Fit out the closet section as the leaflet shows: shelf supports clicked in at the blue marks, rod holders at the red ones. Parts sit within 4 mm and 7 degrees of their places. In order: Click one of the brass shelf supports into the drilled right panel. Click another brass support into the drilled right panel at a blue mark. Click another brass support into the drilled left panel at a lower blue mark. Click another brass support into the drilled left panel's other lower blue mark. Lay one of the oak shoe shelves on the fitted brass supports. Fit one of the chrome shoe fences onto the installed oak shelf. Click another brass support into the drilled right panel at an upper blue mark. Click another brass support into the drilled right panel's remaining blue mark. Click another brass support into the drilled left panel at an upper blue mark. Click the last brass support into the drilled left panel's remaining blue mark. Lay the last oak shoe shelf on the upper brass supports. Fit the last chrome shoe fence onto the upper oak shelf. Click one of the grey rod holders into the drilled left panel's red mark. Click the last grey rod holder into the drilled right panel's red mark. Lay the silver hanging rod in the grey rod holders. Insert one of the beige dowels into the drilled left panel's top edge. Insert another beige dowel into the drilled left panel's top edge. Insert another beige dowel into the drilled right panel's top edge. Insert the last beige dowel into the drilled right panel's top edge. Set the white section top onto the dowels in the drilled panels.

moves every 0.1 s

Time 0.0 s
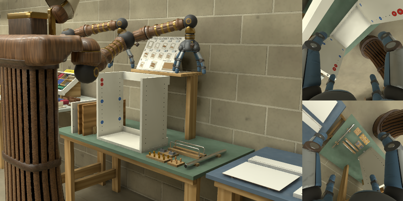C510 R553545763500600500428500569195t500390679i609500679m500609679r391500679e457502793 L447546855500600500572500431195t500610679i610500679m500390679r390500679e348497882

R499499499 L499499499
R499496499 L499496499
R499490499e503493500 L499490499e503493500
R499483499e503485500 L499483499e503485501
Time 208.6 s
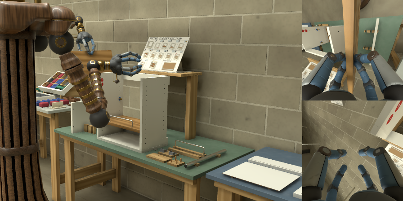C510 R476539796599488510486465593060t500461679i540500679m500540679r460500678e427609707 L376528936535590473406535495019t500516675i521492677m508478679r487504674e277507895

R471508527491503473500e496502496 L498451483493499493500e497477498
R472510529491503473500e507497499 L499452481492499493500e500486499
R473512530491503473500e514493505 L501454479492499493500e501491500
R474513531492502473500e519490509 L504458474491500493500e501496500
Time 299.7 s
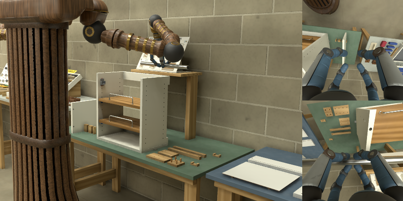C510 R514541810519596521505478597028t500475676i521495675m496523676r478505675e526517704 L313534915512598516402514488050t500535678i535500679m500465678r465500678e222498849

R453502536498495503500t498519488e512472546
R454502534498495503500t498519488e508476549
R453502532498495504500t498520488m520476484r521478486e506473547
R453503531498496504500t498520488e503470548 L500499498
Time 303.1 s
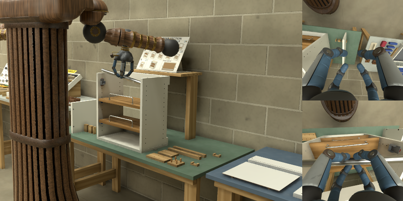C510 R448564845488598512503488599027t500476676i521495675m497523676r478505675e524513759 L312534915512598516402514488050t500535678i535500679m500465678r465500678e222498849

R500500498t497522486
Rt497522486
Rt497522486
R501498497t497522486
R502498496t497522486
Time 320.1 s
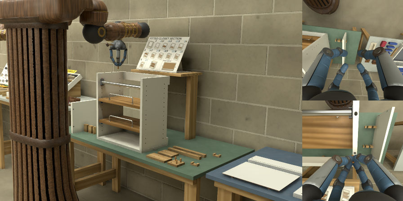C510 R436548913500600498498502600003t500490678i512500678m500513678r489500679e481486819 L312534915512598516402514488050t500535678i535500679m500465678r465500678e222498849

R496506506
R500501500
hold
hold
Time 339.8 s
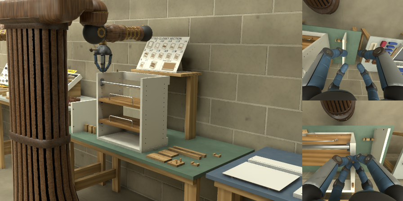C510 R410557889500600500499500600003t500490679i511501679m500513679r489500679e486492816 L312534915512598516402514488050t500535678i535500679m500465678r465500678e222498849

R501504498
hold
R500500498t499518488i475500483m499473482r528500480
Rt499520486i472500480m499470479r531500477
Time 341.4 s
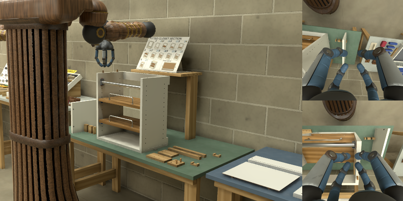C510 R416547882500600501499499600027t500477679i523500679m500524679r477500679e491486812 L312534915512598516402514488050t500535678i535500679m500465678r465500678e222499849

R540489456501500500500
R542495453500500499500m500499500e537499461
R541499452e535501459
R539501453e532501457
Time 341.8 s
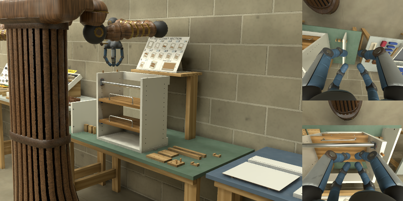C510 R434545861501600502499498600027t500477679i522500679m500523679r477500679e509485793 L313533915512598516402514488050t500535678i535500679m500465678r465500678e222498849

R539502453498500499500
R540502453
R540501453e526505448
R541503452498501500500e523503445
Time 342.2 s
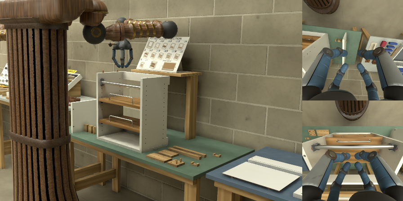C510 R452546841502600502499498600026t500477679i522500679m500523679r477500679e522487769 L312534915512598516402514488050t500535678i535500679m500465678r465500678e222499849

R541503452498501499500e519504445
R540503452e516507442
R540504453498500499500e513505439
R540505453
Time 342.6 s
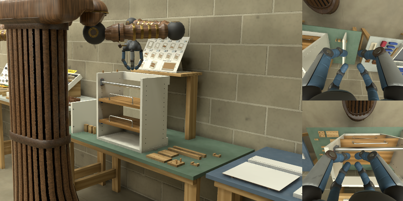C510 R469548820503600500499500600026t500477679i522500679m500523679r477500679e529489741 L313534915512598516402514488050t500535678i535500679m500465678r465500678e222499849

R539506453
R536507456498501499500
R523505472
hold
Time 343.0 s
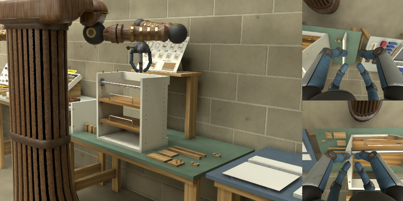C510 R482550805503600499500501600026t500477679i522500679m500523679r477500679e530493717 L313533914512598516402514488050t500535678i535500679m500465678r465500678e222499849

hold
R499500501
hold
hold
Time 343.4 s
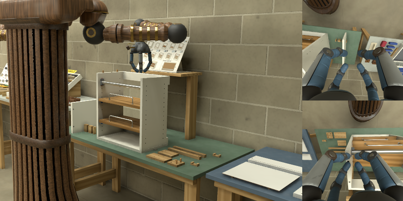C510 R481550806504600498500502600026t500477679i522500679m500523679r477500679e530493717 L312534915512598516402514488050t500535678i535500679m500465678r465500678e222499849

R517506478e497501470
R534513459e491490438
R539518452e485492433
R537522455500500499500e484506440
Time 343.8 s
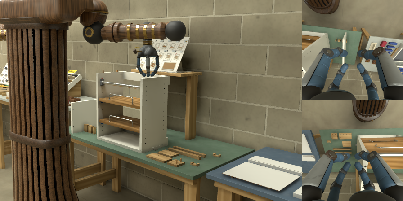C510 R495557790504600498500502600026t500477679i522500679m500523679r477500679e526491695 L313534914512598516402514488050t500535678i535500679m500465678r465500678e222499849

R535528459e483516448
R533533463499501499500e481518454 Le501501503
R528541468e482523463
R525544472e483523471
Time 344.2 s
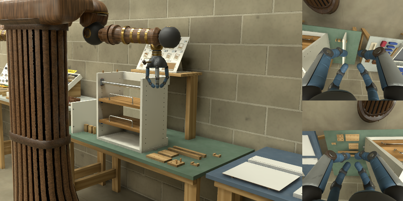C510 R509573774504600497501503600026t500477679i522500679m500523679r477500679e517500674 L313534915512598516402514488050t500535678i535500679m500465678r465500678e222499850

R520550477500500500500e485526479
R515555482
R513557485
R512557486
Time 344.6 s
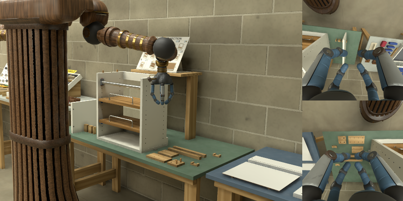C510 R516598766503600497501503600026t500477679i522500679m500523679r477500679e510513665 L313533915512598516402514488050t500535678i535500679m500465678r465500678e222499850

R512556486500500500500e489525492
R513556485e489524494
R515555482e488524494
R516554481501500500500e488522494
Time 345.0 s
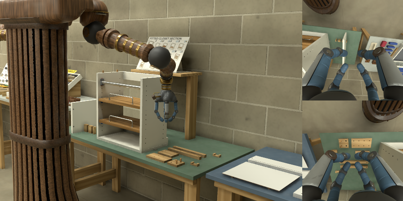C510 R522624759502600497500503600026t500477679i522500679m500523679r477500679e505524662 L313534915512598516402514488050t500535678i535500679m500465678r465500678e222499850

R517553479
R519552477501500500500
R520551475501499500500
R520549474502499500500
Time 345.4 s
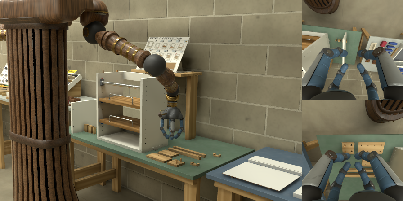C510 R531647748500600499499501600026t500477679i522500679m500523679r477500679e500533660 L313533915512598516402514488050t500535678i535500679m500465678r465500678e222499850

R520546475
R518543478501500500500
R512535485
R506524493
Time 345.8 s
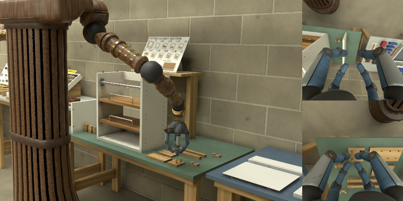C510 R537665740499600500499500600026t500477679i522500679m500523679r477500679e496541660 L313533915512598516402514488050t500535678i535500679m500465678r465500678e222499850

R502512498
R500503499
R499500499
hold
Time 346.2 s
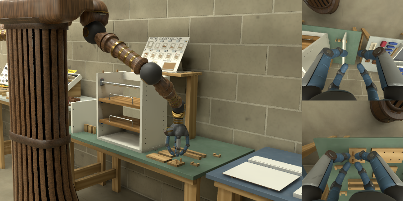C510 R537667740500600500499500600026t500477679i522500679m500523679r477500679e495543661 L313534915512598516402514488050t500535678i535500679m500465678r465500678e222499850

hold
R500499500
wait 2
R499500500
R499500501e503498502
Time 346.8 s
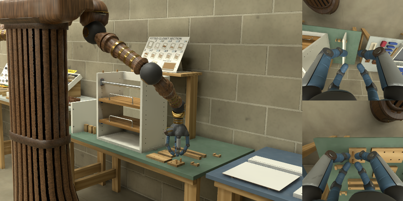C510 R538667740500600500499500600026t500477679i522500679m500523679r477500679e495543661 L313534915512598516402514488050t500535678i535500679m500465678r465500678e222499850

hold
R499499500
hold
hold
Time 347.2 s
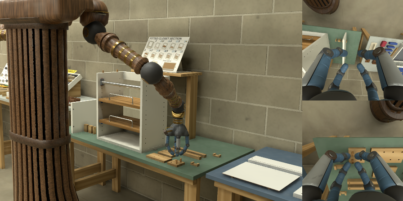C510 R537667741500600500499500600026t500477679i522500679m500523679r477500679e496543662 L313533915512598516402514488050t500535678i535500679m500465678r465500678e222499850

R500510499
R499521500
R499524500
R500521499
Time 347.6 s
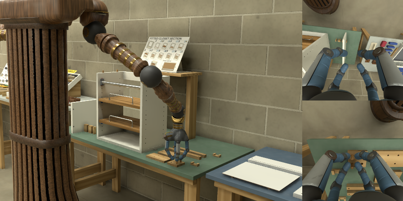C510 R537676741499600500499500600026t500477679i522500679m500523679r477500679e495547664 L313533915512598516402514488050t500535678i535500679m500465678r465500678e222499850

R500512499
R499504499
hold
R499499499
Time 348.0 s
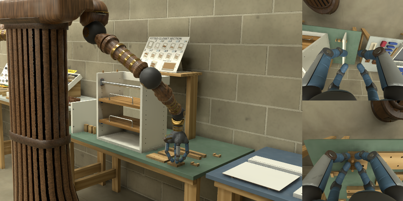C510 R537678741500600500499500600026t500477679i522500679m500523679r477500679e495549666 L313533915512598516402514488050t500535678i535500679m500465678r465500678e222499850

Rt500502500i497500500m500497500r502500500
Rt500504500i495500500m500495500r505500500
Rt500504500i495500500m500495500
Rt500504500i494500500m500495500r505500500
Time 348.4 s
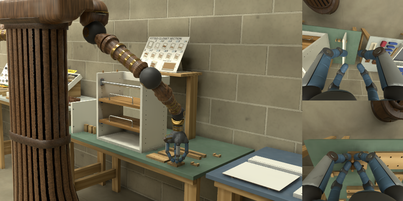C510 R537678741500600500499500600019t500480679i519500679m500519679r480500679e495549665 L313534915512598516402514488050t500535678i535500679m500465678r465500678e222499850

Rt500504500i494500500m500495500r505500500
Rt500504500i494500500m500494500r505500500
Rt500504501i494500500m500494500r505500500
Rt500504500i494500499m500494499r505500499
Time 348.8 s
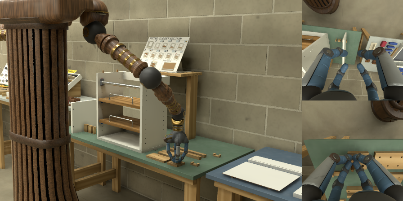C510 R537678741500600500499500600008t500485679i512500680m500513680r486500680e495549665 L313533915512598516402514488050t500535678i535500679m500465678r465500678e222499850

Rt500505500i498500499m500496499r501500499
Rt500505497i491500495m500492495r508500496
Rt500513491i478500486m500479486r521500487
Rt500521485i467500476m500468476r532500477
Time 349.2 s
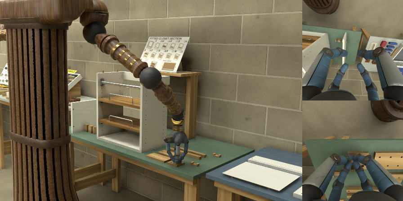C510 R537678741500600500499500600004t500487678i511500679m500511679r487500679e495549665 L313534915512598516402514488050t500535678i535500679m500465678r465500678e222499850

Rt500523484i465500473m500466474r534500475
Rm500467475
Rt500522485
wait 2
R500491499
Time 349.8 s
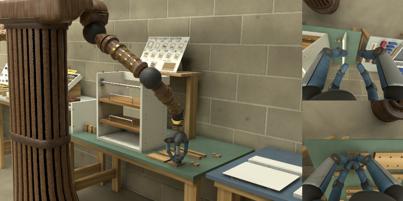C510 R537677741500600500499500600003t500488678i510500679m500511678r488500678e495549665 L313534915512598516402514488050t500535678i535500679m500465678r465500678e222499850

R500482499
R499477499
R499475501
R499469508
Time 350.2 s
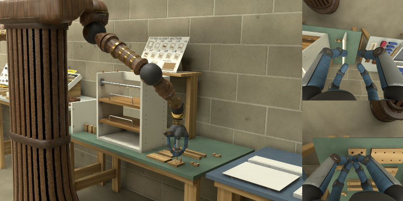C510 R537667741500600500499500600003t500488678i510500679m500511678r488500678e495544662 L313533915512598516402514488050t500535678i535500679m500465678r465500678e222499850

R498462517e511481500
R497456525e516479505
R496453532500499501500e518481510
R496453534e519483514
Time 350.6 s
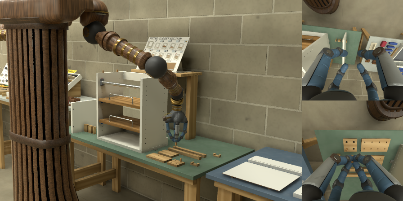C510 R536647753500600500498500600003t500488678i510500679m500511678r488500678e501536663 L313534915512598516402514488050t500535678i535500679m500465678r465500678e222499850

R495453535e519483516
R495453535500500501500e520482519
R495452534
R494452534
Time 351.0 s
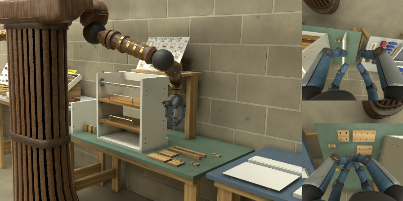C510 R534628767500600500498500600003t500488678i510500679m500511678r488500678e510527670 L313534915512598516402514488050t500535678i535500679m500465678r465500678e222499850

R494452534
R494452533e519480525
R494452533e519477526
R494451533
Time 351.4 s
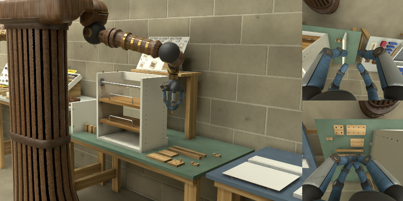C510 R532604784500600500498500600003t500488678i510500679m500511678r488500678e518518680 L313534915512598516402514488050t500535678i535500679m500465678r465500678e222499850

R494451533
R493451532
R494451532e514476530
R494451532500500500500e513473532
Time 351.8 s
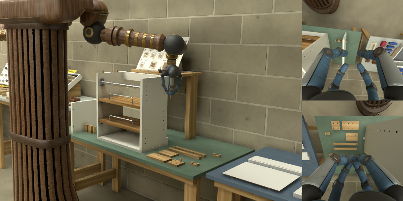C510 R529582799500600500498500600003t500488678i510500679m500511678r488500678e524508693 L313533915512598516402514488050t500535678i535500679m500465678r465500678e222499849

R494450531e512472535
R494451531e510472535
R493452532500500500500
R490454536
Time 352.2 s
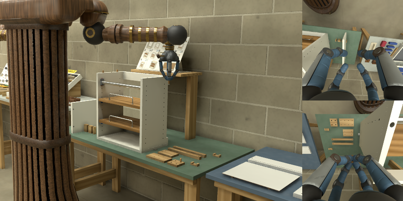C510 R527560814500600499499501600003t500488678i510500679m500511678r488500678e529496707 L313533915512598516402514488050t500535678i535500679m500465678r465500678e222499849

R486461539
R482470540501500500500e503482544
R480480539e501487541
R484492529e499494533
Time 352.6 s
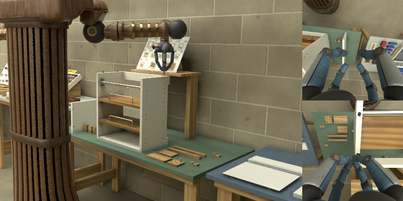C510 R519549832500600500499500600003t500488678i510500679m500511678r488500678e530488726 L312534915512598516402514488050t500535678i535500679m500465678r465500678e222498849

R490500517
R496499507
hold
hold
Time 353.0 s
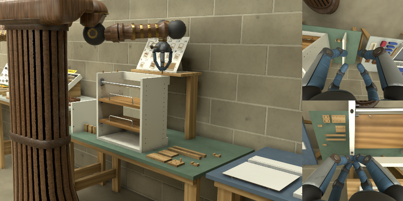C510 R517549835500600500499500600003t500488678i510500679m500511678r488500678e530488732 L313534915512598516402514488050t500535678i535500679m500465678r465500678e222499849

hold
R500500499
hold
hold
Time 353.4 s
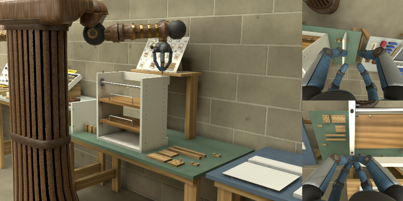C510 R517549835500600500499500600003t500488678i510500679m500511678r488500678e530488732 L312534915512598516402514488050t500535678i535500679m500465678r465500678e222499849

hold
R500499497
R501499496
hold
R500500498
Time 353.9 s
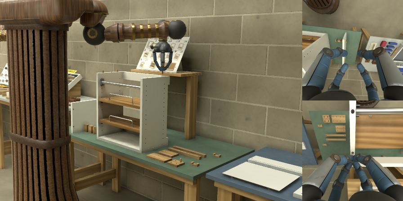C510 R517549835500600500499500600003t500488678i510500679m500511678r488500678e530488731 L312534915512598516402514488050t500535678i535500679m500465678r465500678e222499849

hold
hold
R499501499
R499503498
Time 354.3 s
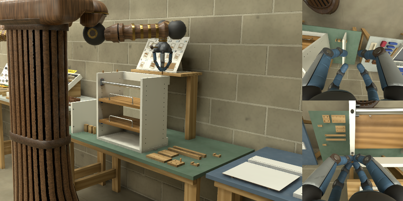C510 R517550835500600500499500600003t500488678i510500679m500511678r488500678e530488731 L313534915512598516402514488050t500535678i535500679m500465678r465500678e222499849

R498504497
R498504497i465501474m500467476r533501476
R498504497
R499504497
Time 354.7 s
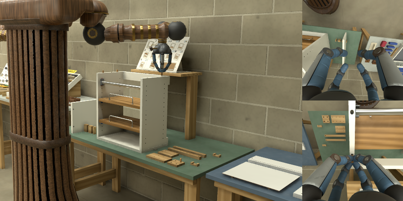C510 R516552834500600500499500600003t500488678i510500679m500511678r488500678e530489731 L313534915512598516402514488050t500535678i535500679m500465678r465500678e222499849

R500505498
R500505499
R500505499
R500505498
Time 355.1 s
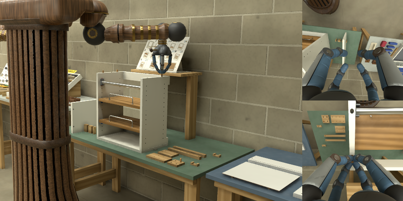C510 R516554834500600500499500600003t500488678i510500679m500511678r488500678e530491731 L313534915512598516402514488050t500535678i535500679m500465678r465500678e222499849

R500505498
R500505498
R500505499
R500505499
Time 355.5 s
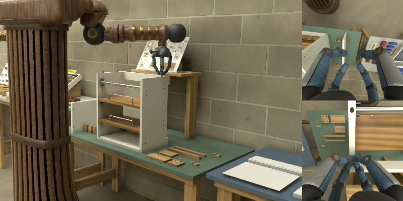C510 R516557834500600500499500600003t500488678i510500679m500511678r488500678e530493731 L312534915512598516402514488050t500535678i535500679m500465678r465500678e222499849

R500505498
R500505498
R500504498
hold
